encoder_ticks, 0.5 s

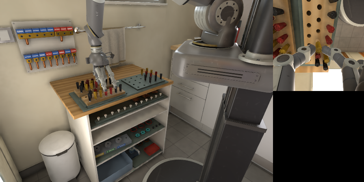R joints -28 58 -42 102 39 55 151, 590 -33 110, -5 2 -100, -88 48 6, 12, tips 0 -18 176, 30 111 167, 0 17 178, -30 110 168. Torso joints 870. Base. Camera 63 660 485, 36 -82 -45, -91 -40 1
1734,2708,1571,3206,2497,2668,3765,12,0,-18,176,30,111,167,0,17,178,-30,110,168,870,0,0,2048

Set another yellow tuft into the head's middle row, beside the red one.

1732,2716,1580,3207,2517,2653,3766,0,0,-15,175,30,111,167,0,12,176,-30,110,168,870,0,0,2048
